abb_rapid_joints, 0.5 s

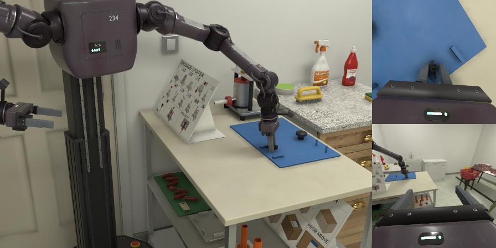R joints -14 118 -63 124 63 41 -113, 340 -282 336, 54 83 -14, 84 -53 12, 110. L joints 22 69 -48 63 -51 -8 -78, 413 589 22, 15 8 -99, 49 -87 0, 26. Torso joints 908. Base. Camera 1532 -673 821, -74 54 -39, 59 81 0
T_ROB_R: MoveAbsJ [-14.2,118.3,-62.7,124.3,63.3,40.8,-112.7], vmax, fine, tool0;
T_ROB_R: g_MoveTo 110.0;
T_ROB_L: MoveAbsJ [22.5,69.5,-47.7,62.8,-50.6,-8.3,-78.5], vmax, fine, tool0;
T_ROB_L: g_MoveTo 26.3;
Set_torso [908.2];
Set_base [0.0,0.0,0.0];

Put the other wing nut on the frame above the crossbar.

T_ROB_R: MoveAbsJ [-14.2,118.3,-62.8,124.3,63.4,40.9,-112.7], vmax, fine, tool0;
T_ROB_L: MoveAbsJ [21.6,72.2,-47.0,66.0,-51.5,-7.8,-76.7], vmax, fine, tool0;
T_ROB_L: g_MoveTo 9.3;
Set_base [0.1,-0.1,0.0];
